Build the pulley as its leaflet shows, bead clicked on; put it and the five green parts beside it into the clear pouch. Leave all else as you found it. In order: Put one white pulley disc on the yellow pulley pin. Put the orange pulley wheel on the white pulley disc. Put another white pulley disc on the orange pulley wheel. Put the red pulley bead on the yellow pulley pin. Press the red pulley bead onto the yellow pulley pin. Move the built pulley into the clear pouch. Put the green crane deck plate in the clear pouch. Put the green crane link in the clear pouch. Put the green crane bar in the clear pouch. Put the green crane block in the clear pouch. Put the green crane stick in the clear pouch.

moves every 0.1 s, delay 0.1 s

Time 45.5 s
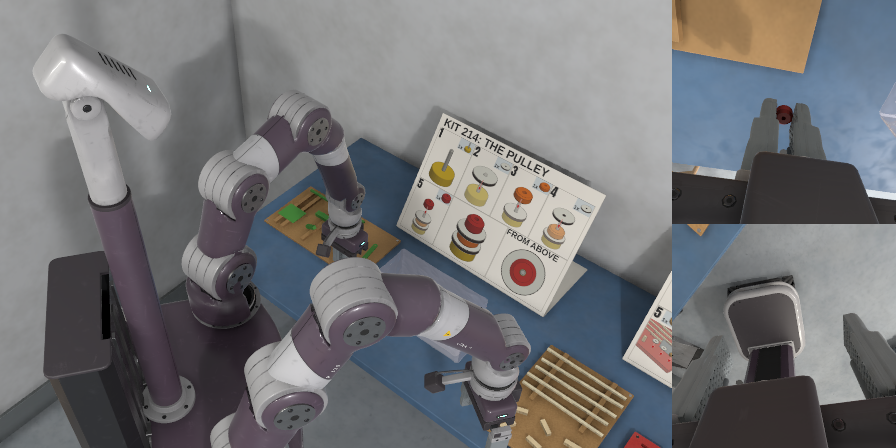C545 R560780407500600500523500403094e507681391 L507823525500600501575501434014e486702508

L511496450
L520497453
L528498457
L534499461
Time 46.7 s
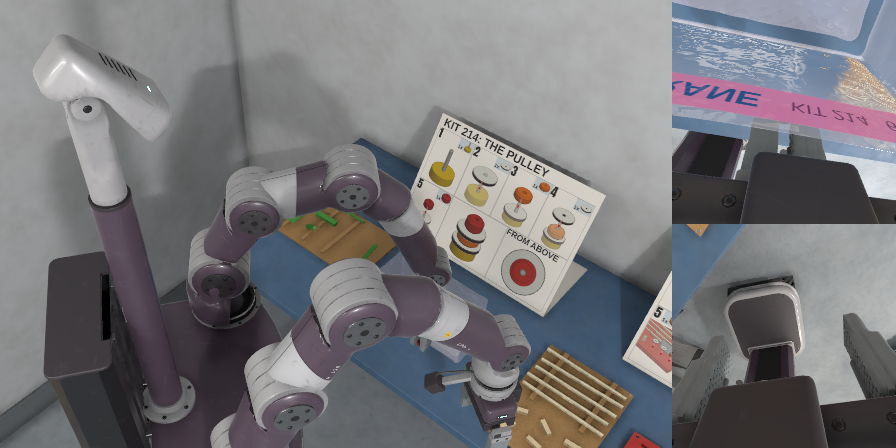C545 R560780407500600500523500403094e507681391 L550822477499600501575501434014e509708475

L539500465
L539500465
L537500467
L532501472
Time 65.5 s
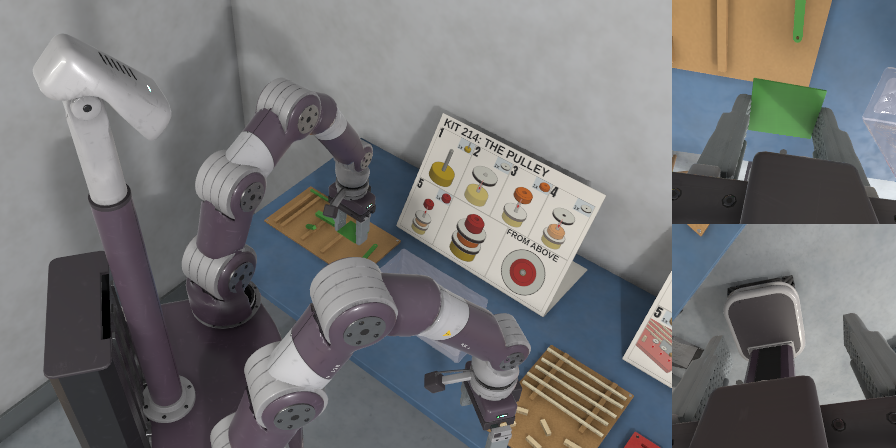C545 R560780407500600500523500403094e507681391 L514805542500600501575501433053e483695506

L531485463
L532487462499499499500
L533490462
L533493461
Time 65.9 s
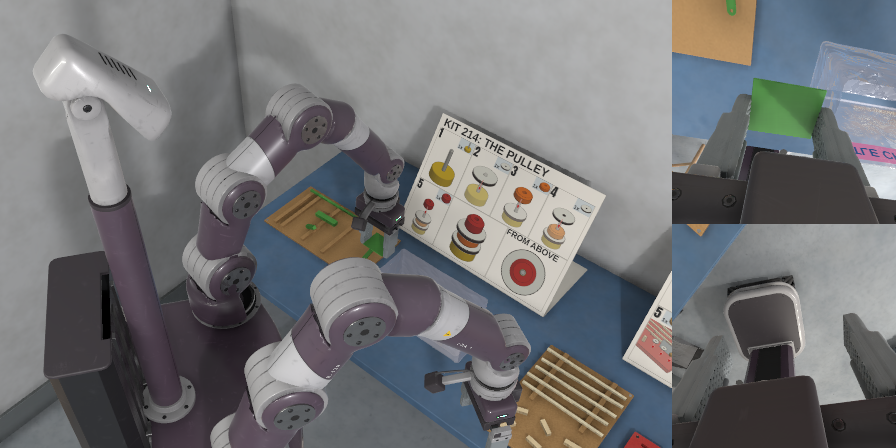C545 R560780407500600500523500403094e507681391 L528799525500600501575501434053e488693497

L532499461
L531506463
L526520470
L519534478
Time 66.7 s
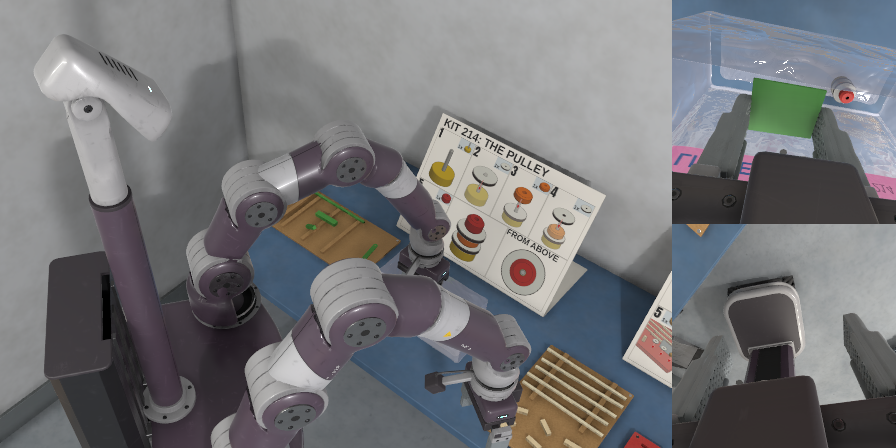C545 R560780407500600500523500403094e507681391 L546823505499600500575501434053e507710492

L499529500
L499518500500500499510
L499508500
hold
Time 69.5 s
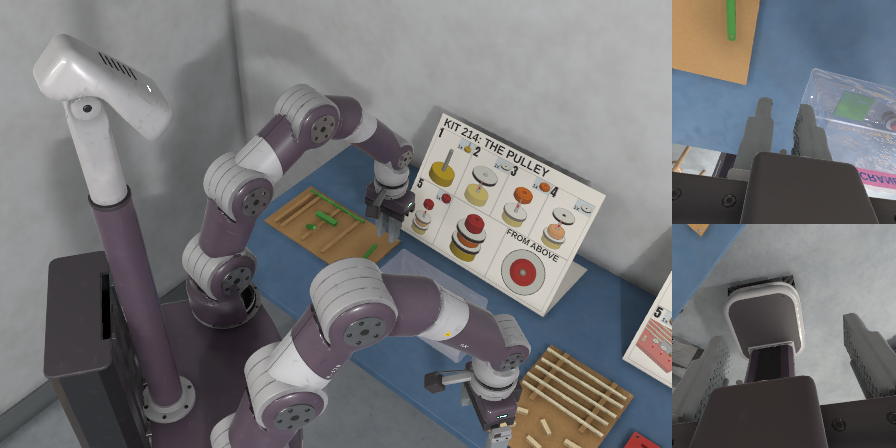C545 R560780407500600500523500403094e507681391 L527803544500600499580499440021e489699509

L484535531501497500500
L487536524501497500500
L490533517
L494526509
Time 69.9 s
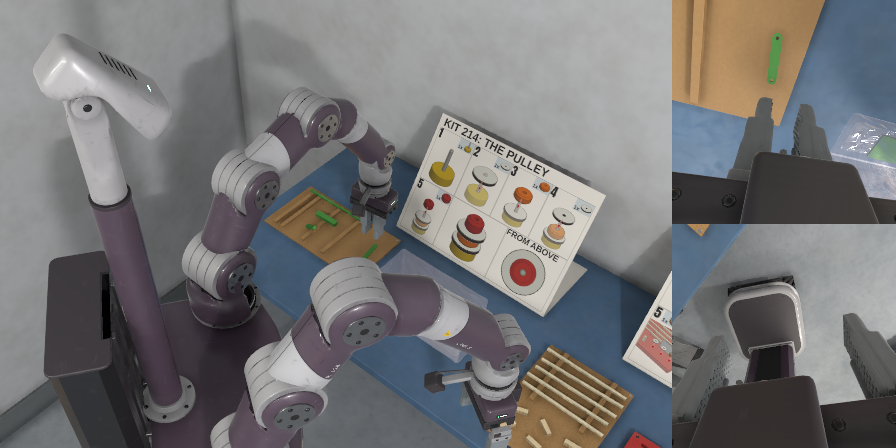C545 R560780407500600500523500403094e507681391 L521816554500600499582499443021e490710519

L497519503
L498510500
hold
hold
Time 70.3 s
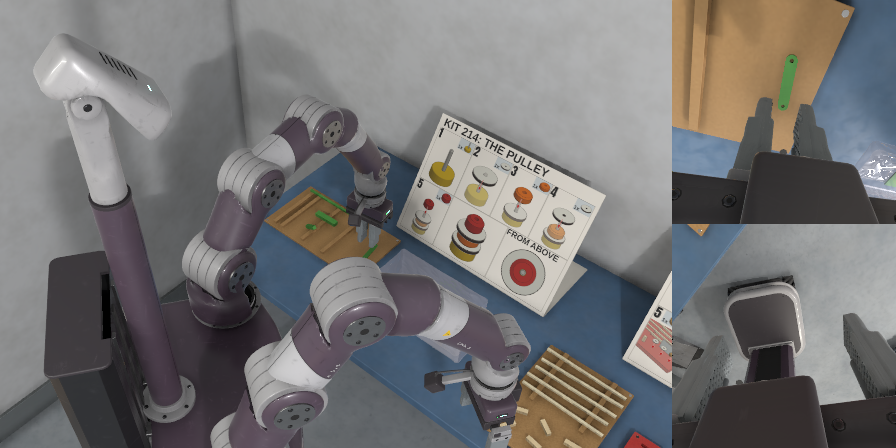C545 R560780407500600500523500403094e507681391 L520823556500600500582500443021e491713521

hold
hold
L500507499500499500500
L500514498501498500500
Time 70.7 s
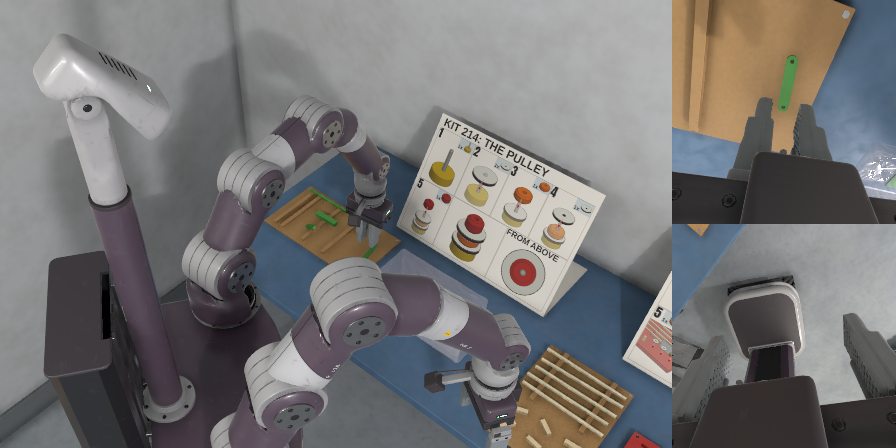C545 R560780407500600500523500403094e507681391 L520826556500600500583500444021e492714522

L500519498
L500520499
L499515499
L499507499500500499500
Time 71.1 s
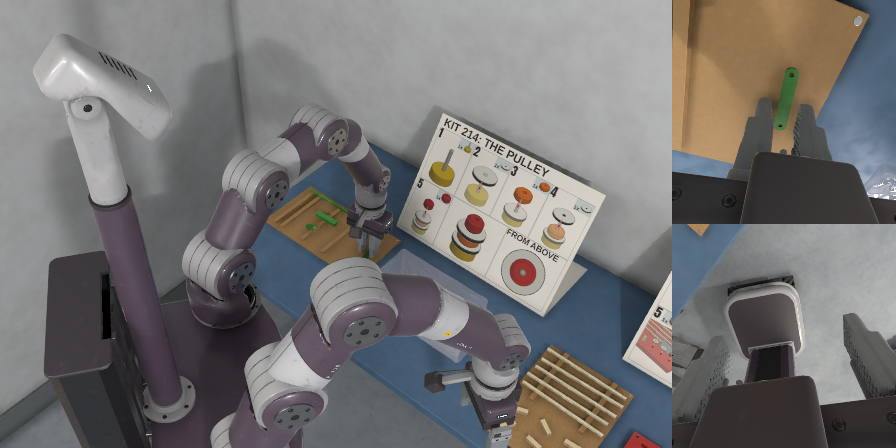C545 R560780407500600500523500403094e507681391 L521833556500600500583500445021e494720524

L499503499
L499501499
hold
hold
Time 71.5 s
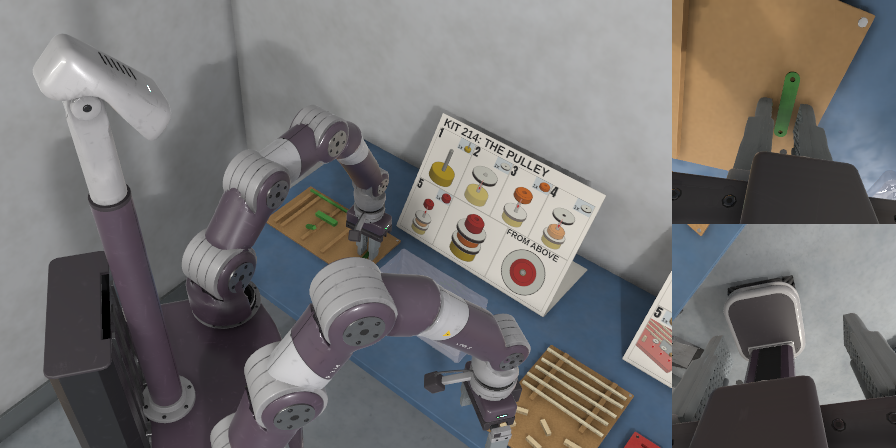C545 R560780407500600500523500403094e507681391 L520834556501600500583500445021e494721524

L499501499500500500497
hold
L499501499500500500497
hold
L500501499500500500497
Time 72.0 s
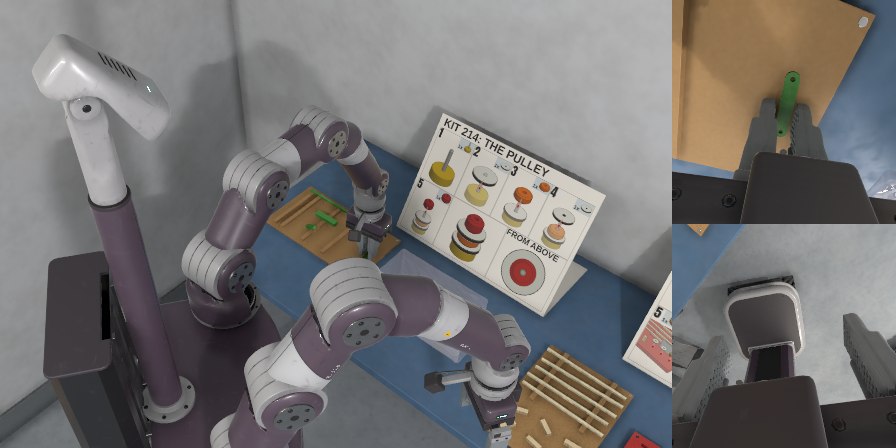C545 R560780407500600500523500403094e507681391 L520834556501600501583500445016e494721524

hold
L500501499500500500497
hold
hold
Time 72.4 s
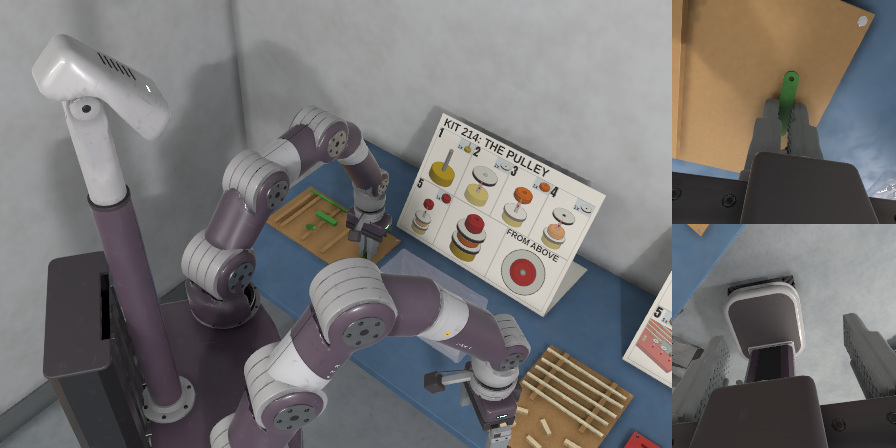C545 R560780407500600500523500403094e507681391 L521834556501600501583500445011e494721524

hold
L499492500
L500483498
L504469492500501500500
L507458484500502500500
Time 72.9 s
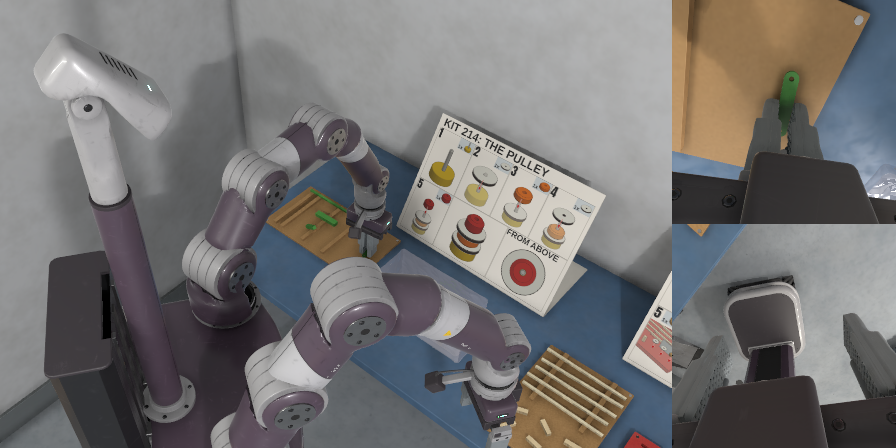C545 R560780407500600500523500403094e507681391 L521827555501600500583500444011e493715521

L509454479500502500500
L511455475500503501500
L513458471499503501500
L515463467499503500500
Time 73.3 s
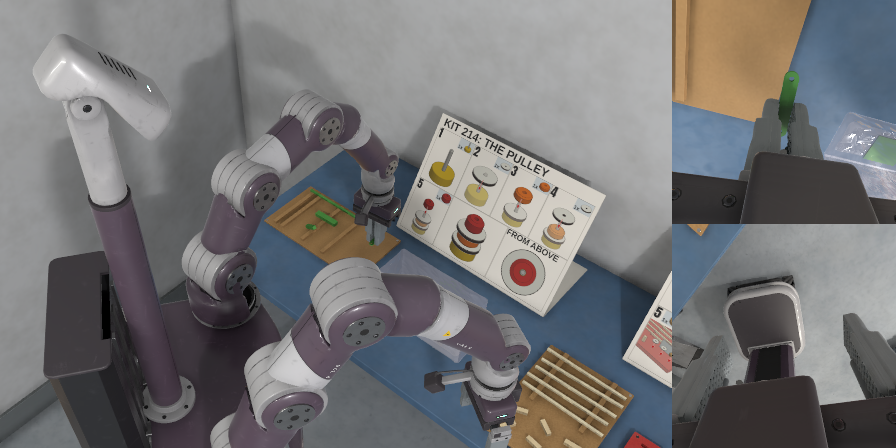C545 R560780407500600500523500403094e507681391 L527808544500600501581500441011e490701510

L518471461499503500500
L520480457499503501500
L521489454499503501500
L522495453499503500500
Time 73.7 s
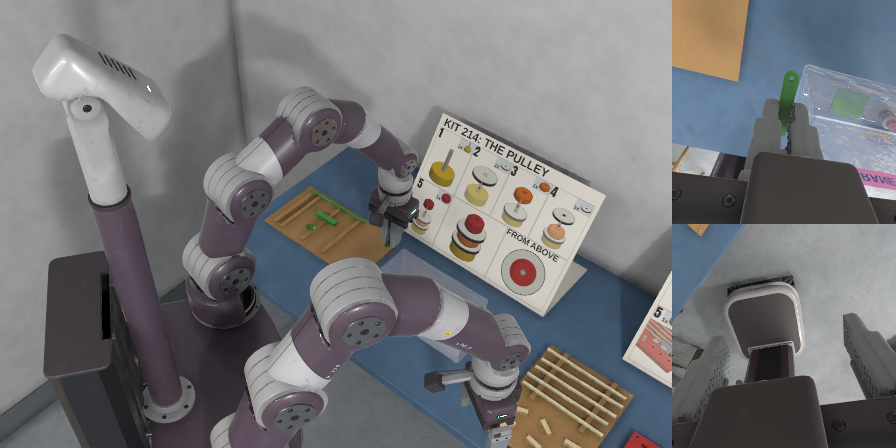C545 R560780407500600500523500403094e507681391 L536799526500600501578501438011e492695498

L522500453499503500500
L521505455499503500500
L516518465
L509532478499502500500
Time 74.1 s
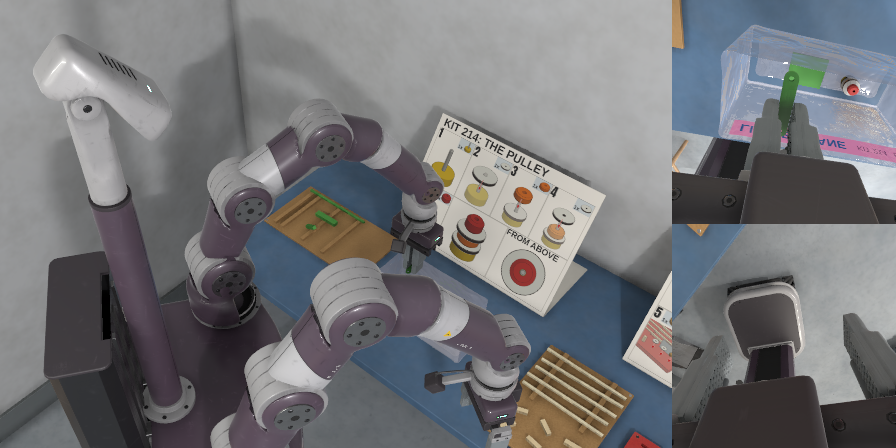C545 R560780407500600500523500403094e507681391 L544800509500600501576501435011e498697490

L504543490
L501549496
L499548499
L498542500
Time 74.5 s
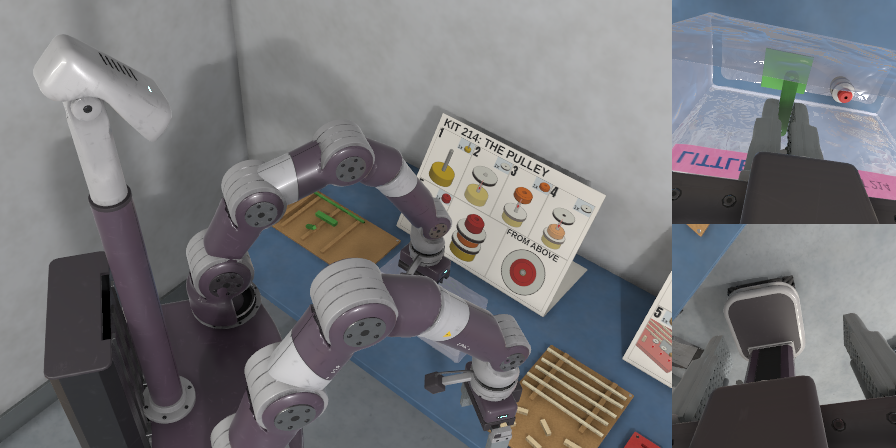C545 R560780407500600500523500403094e507681391 L546820505499600500575501434011e507710492

L498530500
L499518499500500498509
L499509499
hold
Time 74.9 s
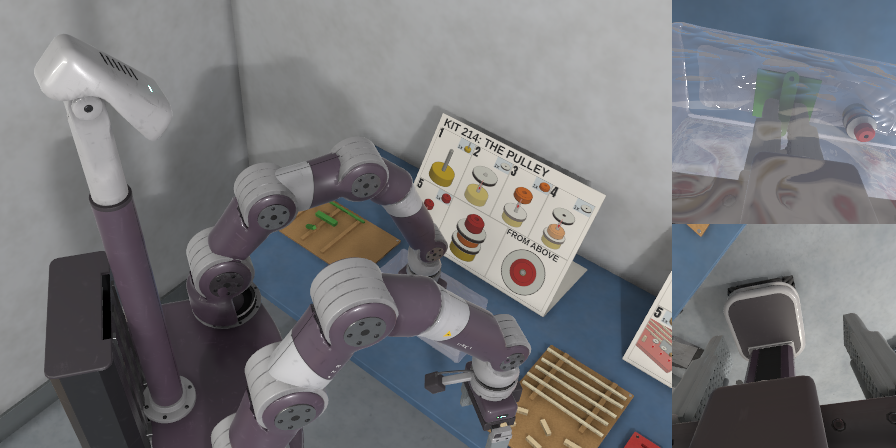C545 R560780407500600500523500403094e507681391 L546832505500600500575500434020e511716493

hold
L499499500
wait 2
L499491500
L499482500
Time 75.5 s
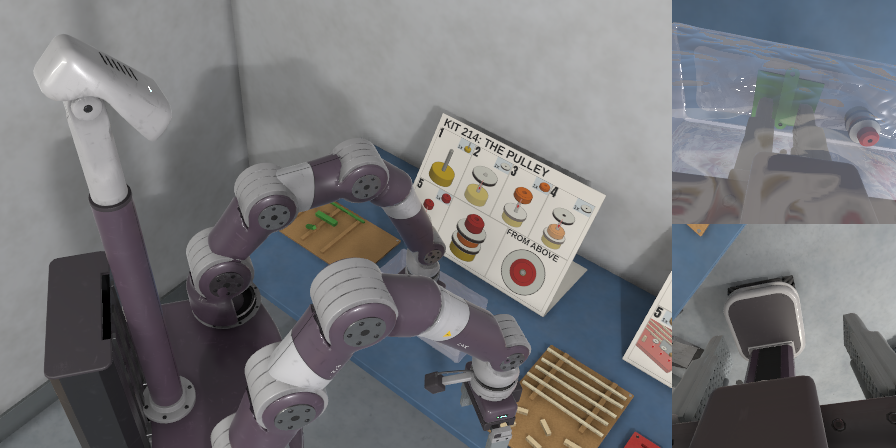C545 R560780407500600500523500403094e507681391 L546831505500600500575500434020e510715493

L500469500
L500457500
L498451501
L496451505500500501540
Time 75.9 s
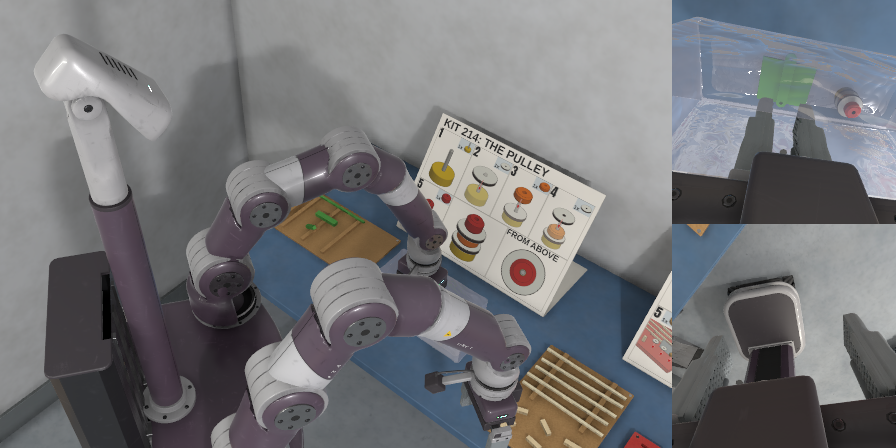C545 R560780407500600500523500403094e507681391 L546817505501600500575499434020e503703491

L490457515500499501540
L483465526500499501540
L477478535500500501540
L473491540500500501540
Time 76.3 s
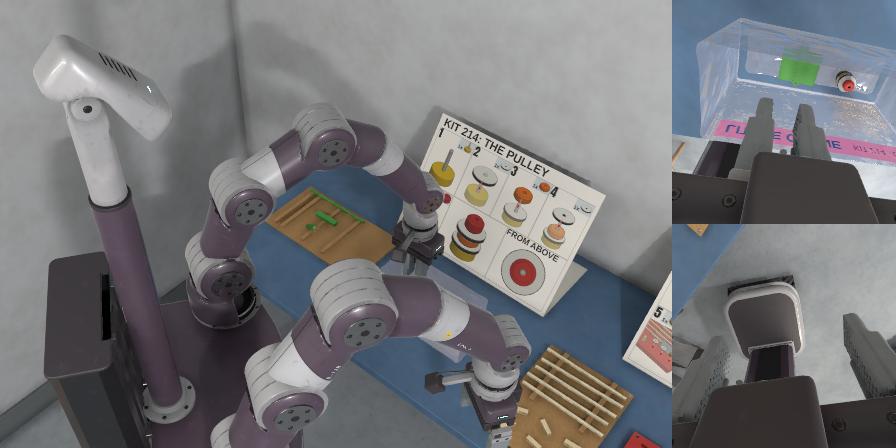C545 R560780407500600500523500403094e507681391 L541799514501600500575499434020e493694493

L472498542500499501540
L472501542500499501536
L472503542
L472505543
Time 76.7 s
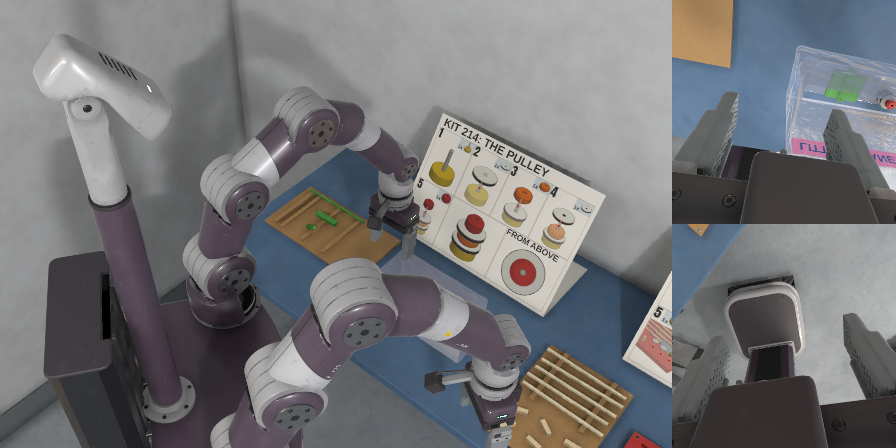C545 R560780407500600500523500403094e507681391 L527799534500600499576499435076e488695503

L472508543
L472510542501499500500
L472512541
L473513541
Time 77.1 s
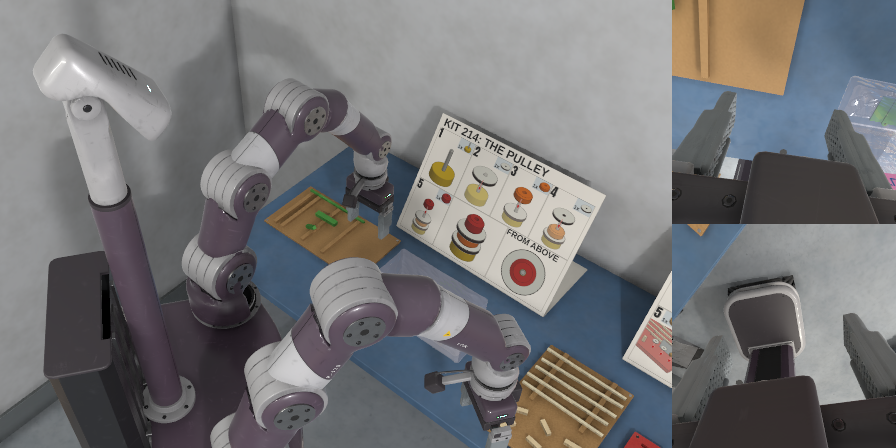C545 R560780407500600500523500403094e507681391 L515803553500600499576499435076e483699514

L473514541
L473515540
L473516540501499500500
L474516539
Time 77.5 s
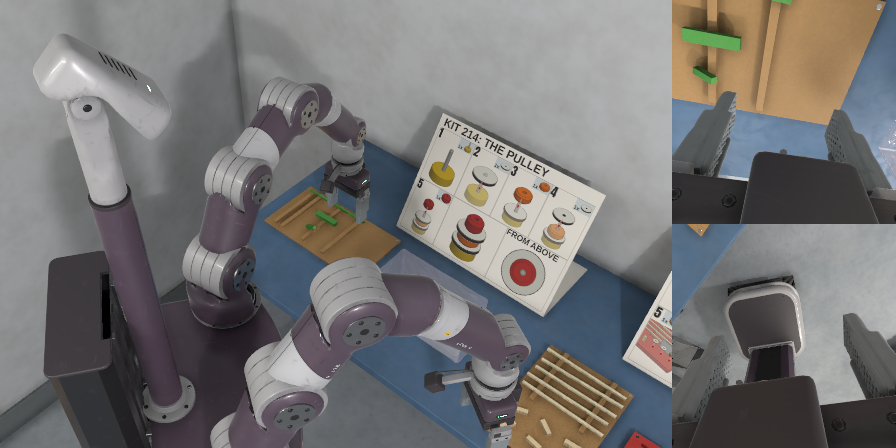C545 R560780407500600500523500403094e507681391 L503810571500600499577499436076e479707526

L477516535
L481517528
L488518516
L495516505
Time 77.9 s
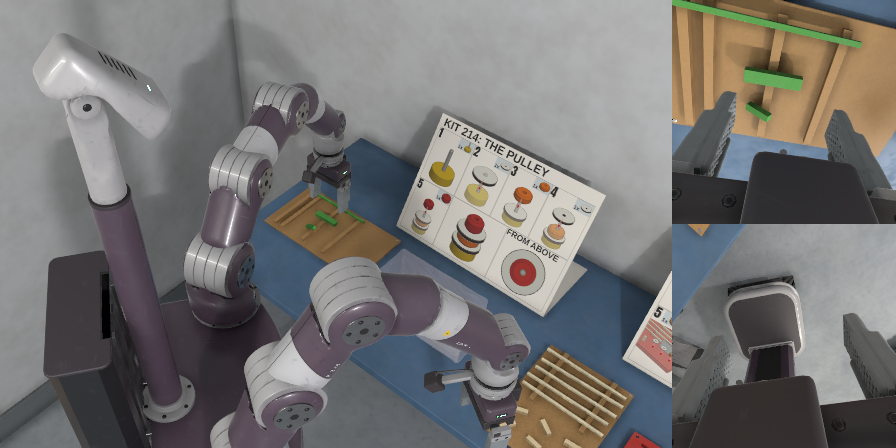C545 R560780407500600500523500403094e507681391 L495818583500600499577499436076e475716535

L499509500
hold
hold
L499499499
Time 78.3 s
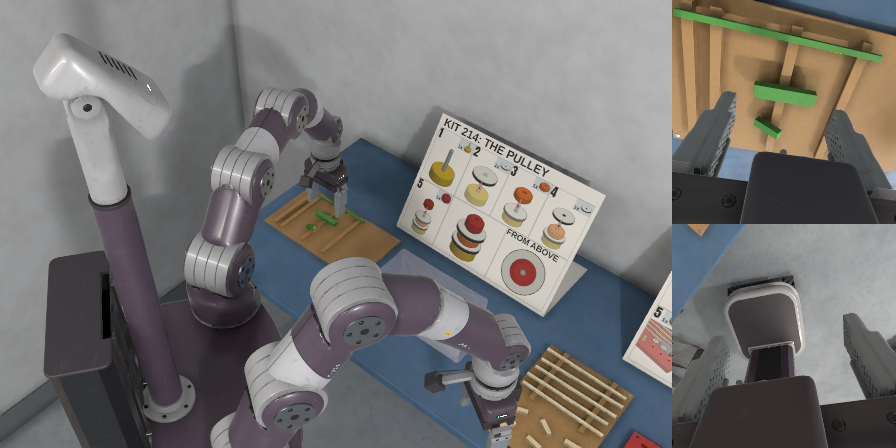C545 R560780407500600500523500403094e507681391 L495821583500600500577500436076e476717535

L499500499
L499504499
L499509498
L499516498500501500500
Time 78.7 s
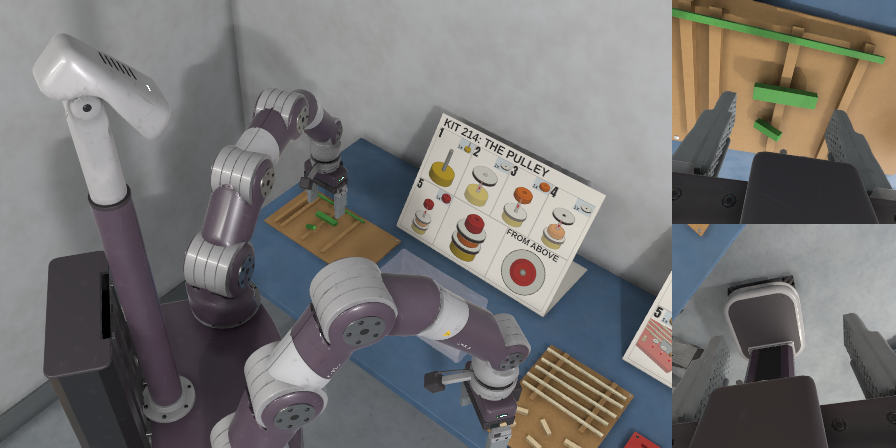C545 R560780407500600500523500403094e507681391 L495823583500600500577500436076e476719536

L500521498
L500518498
L499511499
L499504499
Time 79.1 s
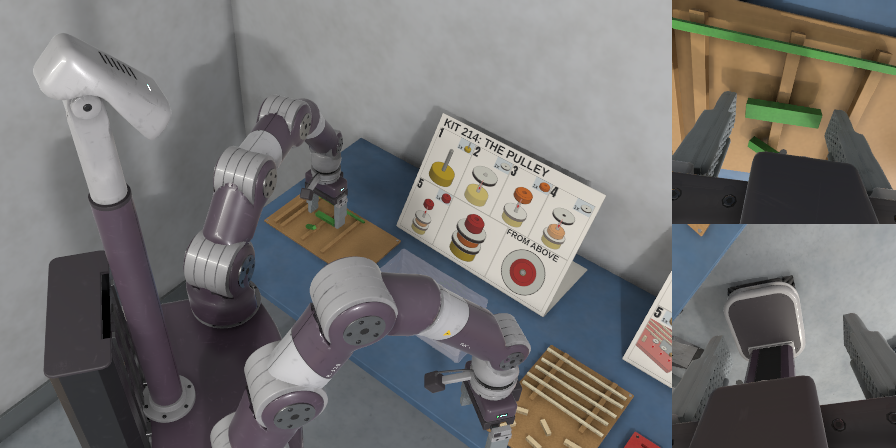C545 R560780407500600500523500403094e507681391 L495831583500600499576500435076e477724538

hold
hold
L499499499500500500460
L499499499500500500460
L499499499500500500460
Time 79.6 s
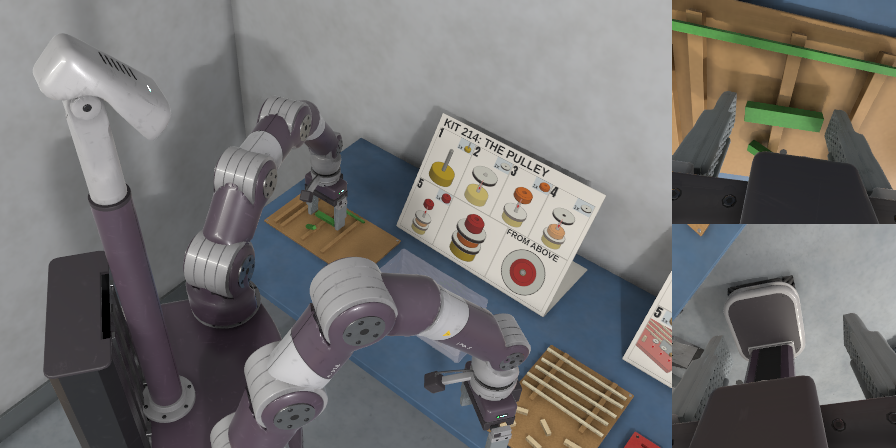C545 R560780407500600500523500403094e507681391 L495831583500600500576500435061e477724538

L500498499500500500490
L500498499501500500490
L499499499501500500490
L499499499500500500500
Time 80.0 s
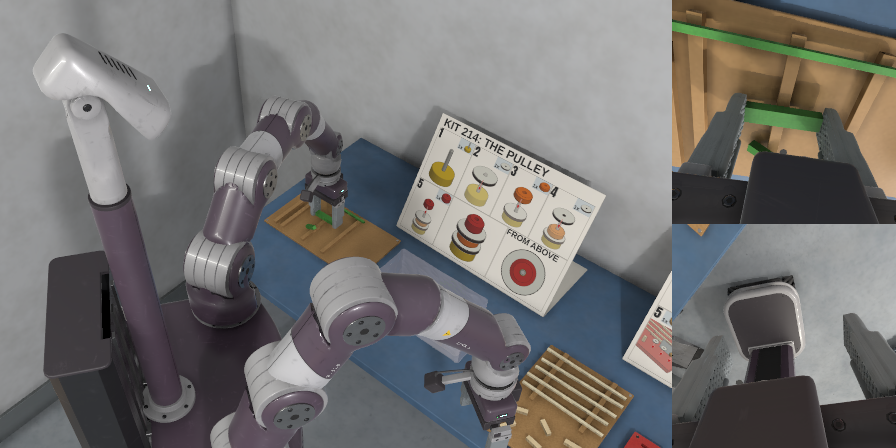C545 R560780407500600500523500403094e507681391 L495831583500600500576500436061e477724538

hold
hold
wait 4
L499498498
hold
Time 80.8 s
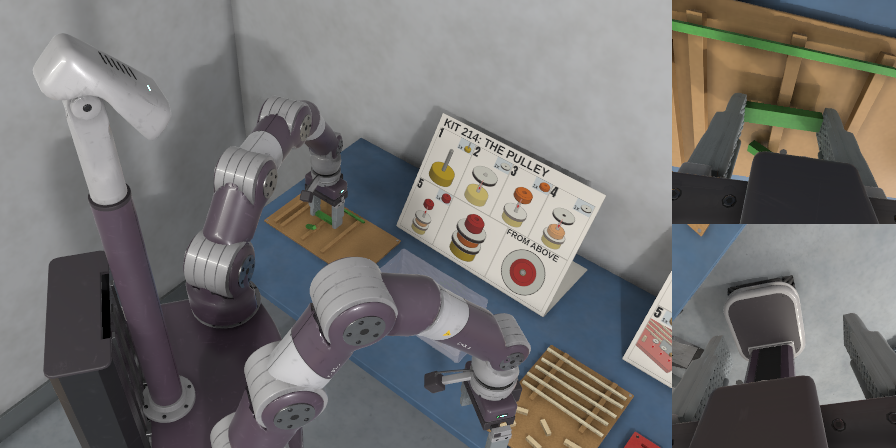C545 R560780407500600500523500403094e507681391 L495831583500600500576500436061e477724538

hold
hold
L500491499
L502482496
L508476485
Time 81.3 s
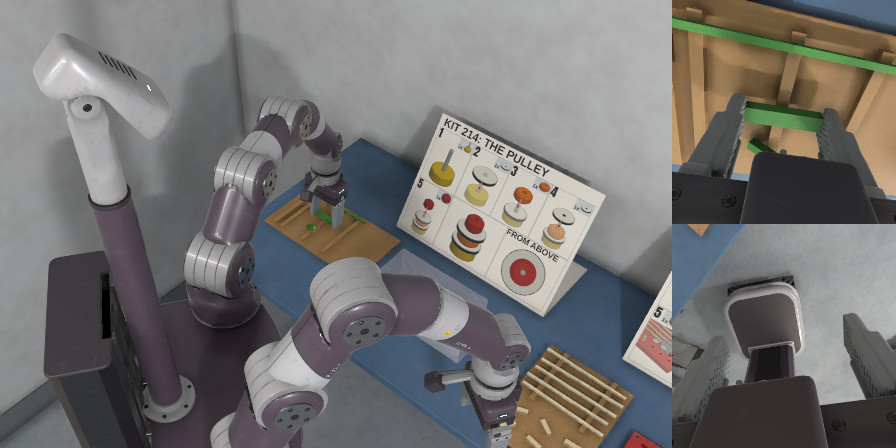C545 R560780407500600500523500403094e507681391 L496827582500600500576500436061e477721536

L515473474
L521473465
L523475460
L524476459
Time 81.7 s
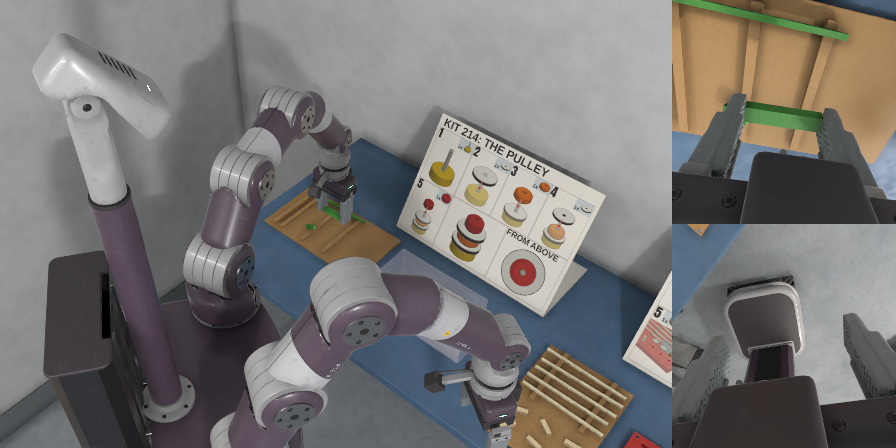C545 R560780407500600500523500403094e507681391 L503818571500600501576501436061e481709526

L525476459499501500500
L525476459
L525476459
L525478459
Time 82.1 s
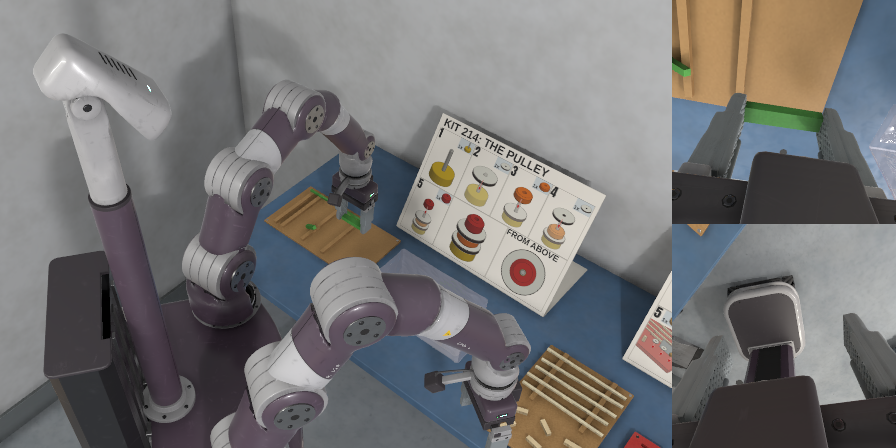C545 R560780407500600500523500403094e507681391 L515807553500600501576501435061e485700513

L526480458
L526483457
L526486456
L527490455
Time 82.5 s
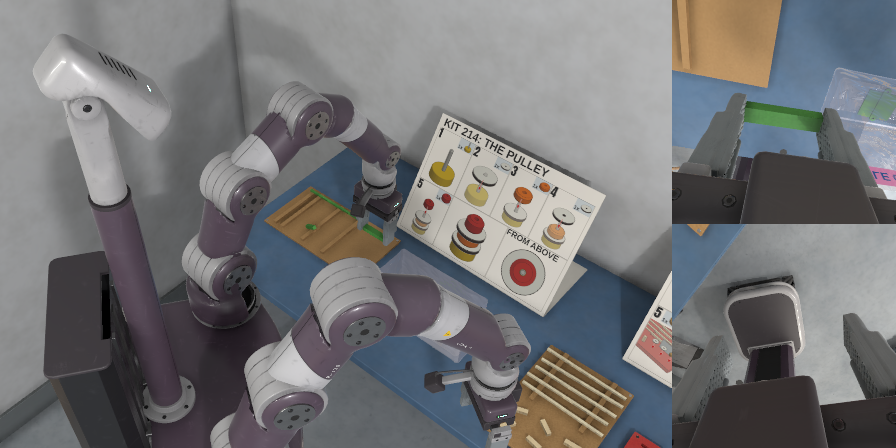C545 R560780407500600500523500403094e507681391 L526800535500600501576501435061e488694501

L528494455499501500500
L528500455
L527507456
L523519462
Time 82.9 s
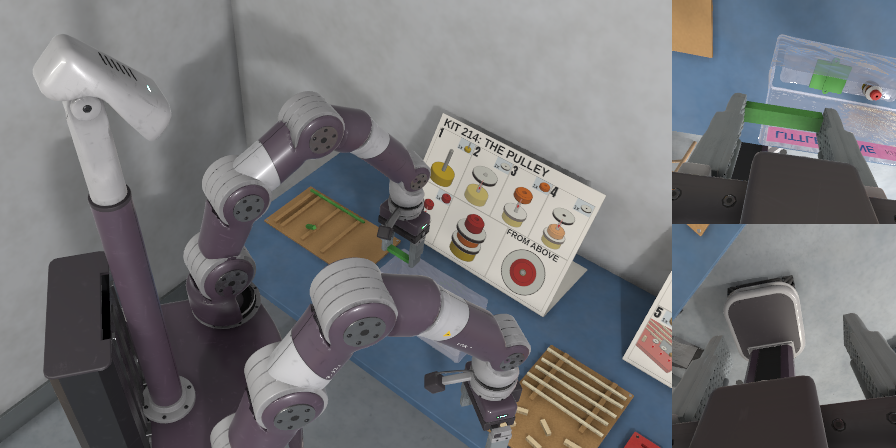C545 R560780407500600500523500403094e507681391 L539798516499600501575501434061e494695492

L518533470
L510544482
L504549493
L500548498
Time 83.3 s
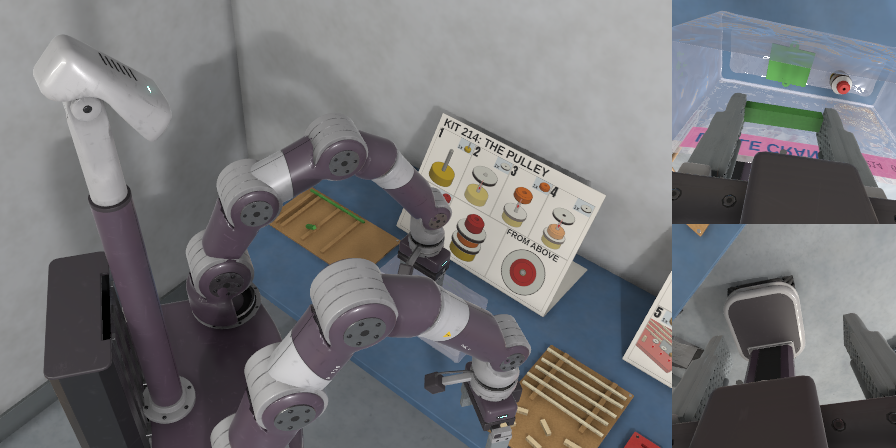C545 R560780407500600500523500403094e507681391 L546817505499600500575501434061e505706491

L499543499
L499531499
L499519500501500499510
L498509500
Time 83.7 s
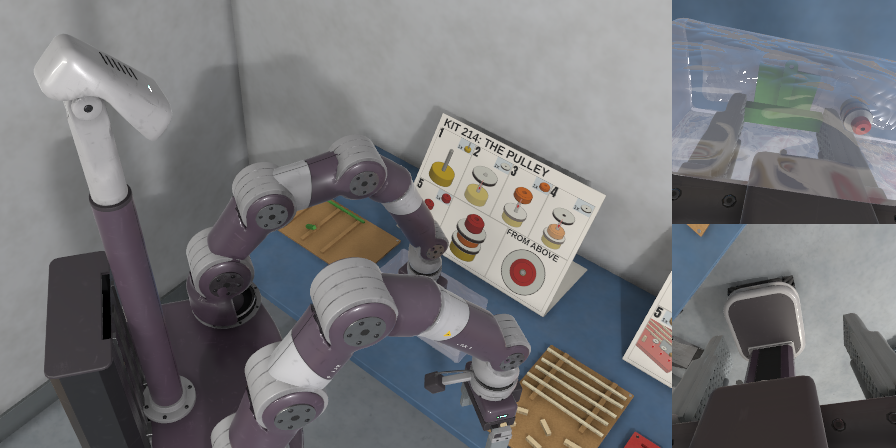C545 R560780407500600500523500403094e507681391 L546831505499600500575501434069e511716493

L499502500500500499500
hold
L499499500
hold
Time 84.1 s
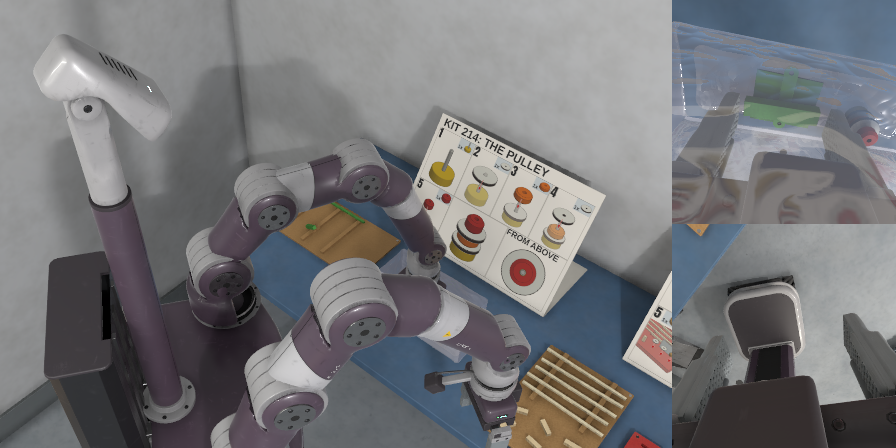C545 R560780407500600500523500403094e507681391 L546832505500600500575500434071e511716493

hold
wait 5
L499492500
L499482500
L499468500
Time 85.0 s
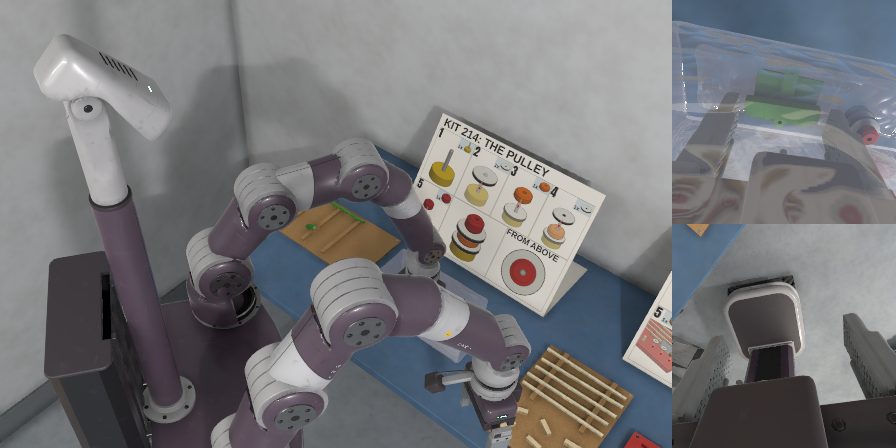C545 R560780407500600500523500403094e507681391 L546828505500600500575500434071e509713492

L500456500
L498451501
L496451504500499501460
L488457513500493501460
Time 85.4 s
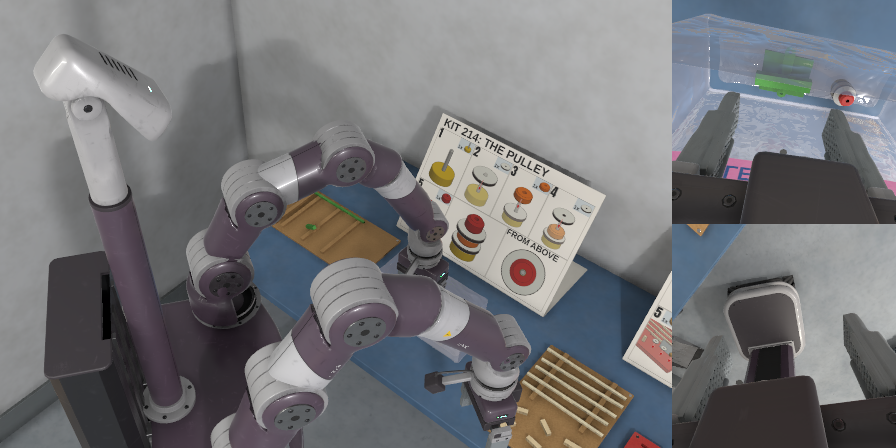C545 R560780407500600500523500403094e507681391 L546811506501600500575500434071e500700490

L480465524500486501460
L473479532500481501482
L468492537500478501500
L466501539500478501500
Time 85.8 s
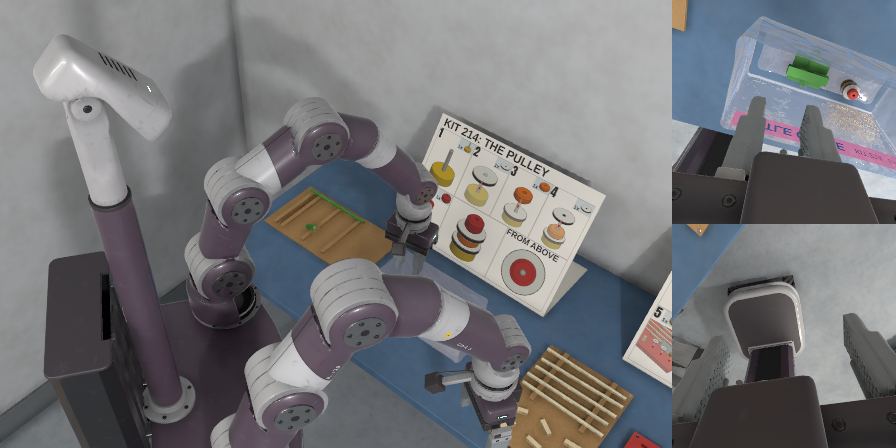C545 R560780407500600500523500403094e507681391 L536798517500600500588500453024e490693495

L466504539500479500500
L467507538501477500500
L467510537501474501500
L467511537500474501500
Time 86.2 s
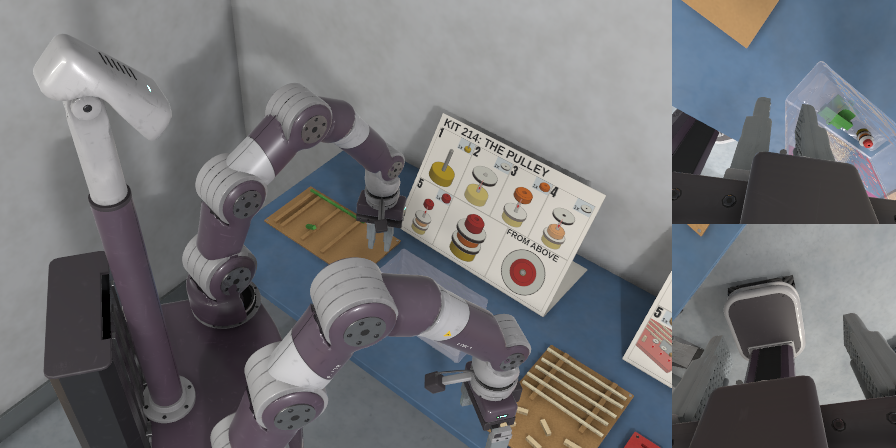C545 R560780407500600500523500403094e507681391 L520802536500600499600499491024e484694504

L467512538501476501500
L467513538501477501500
L467512538501476501500
L467512538501476501500
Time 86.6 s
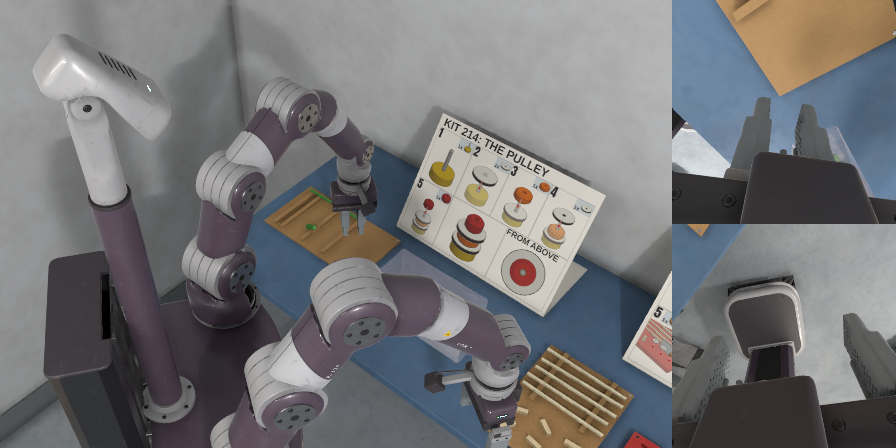C545 R560780407500600500523500403094e507681391 L506807553500600499596500528024e479698515

L467513537501477501500
L467513537501477500500
L468513536501477500500
L473513531501480501500
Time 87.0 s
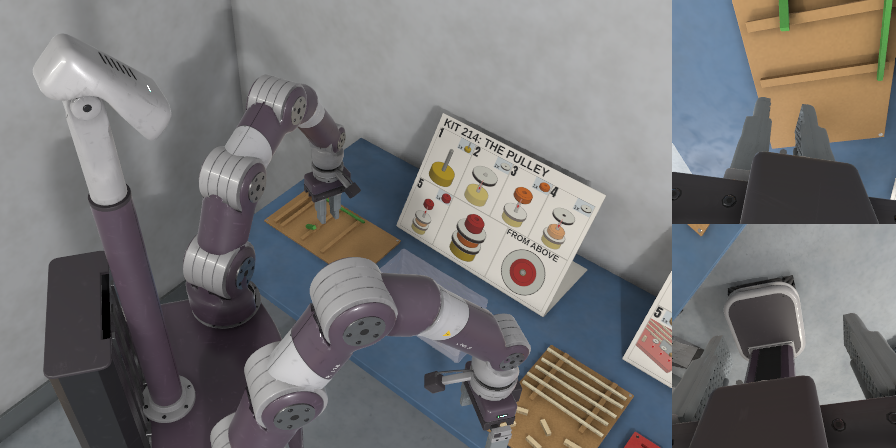C545 R560780407500600500523500403094e507681391 L491813569501600499581500559024e473705526

L479514524502485501500
L487516513502492501500
L495515504501497500500
L498509500
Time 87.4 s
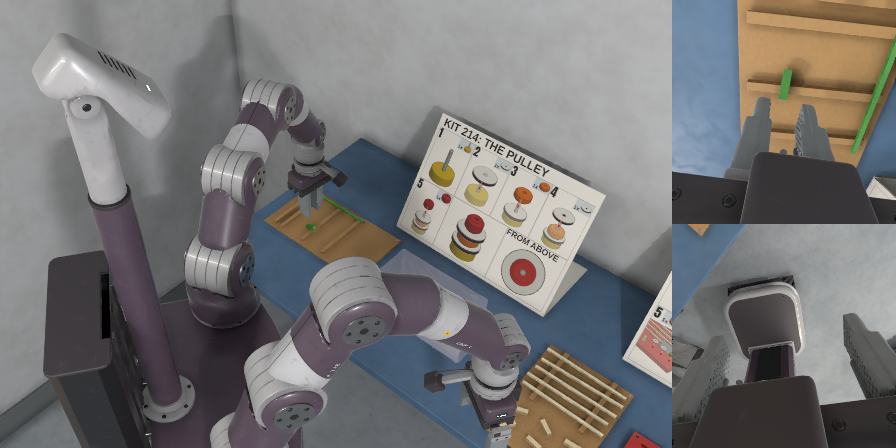C545 R560780407500600500523500403094e507681391 L486820576500600499571500570024e471711532

L499503499
hold
hold
L500503499500501500500
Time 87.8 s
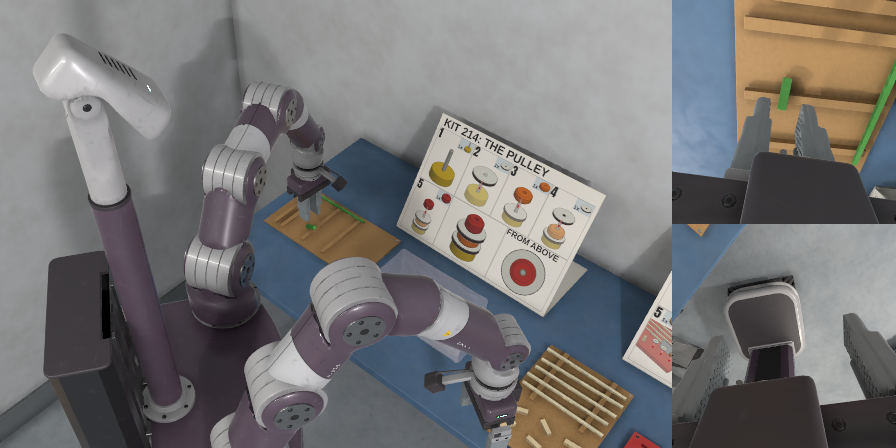C545 R560780407500600500523500403094e507681391 L486821576500600500571500570024e471712532

L500510498
L500517498500501500500
L500521499
L499517499
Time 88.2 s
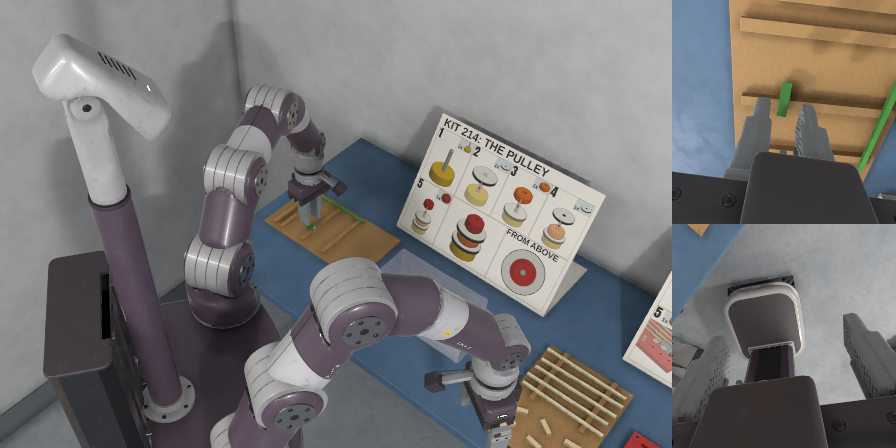C545 R560780407500600500523500403094e507681391 L486827576500600499572501569024e472717535

L499510499501500500500
L499504498
hold
hold
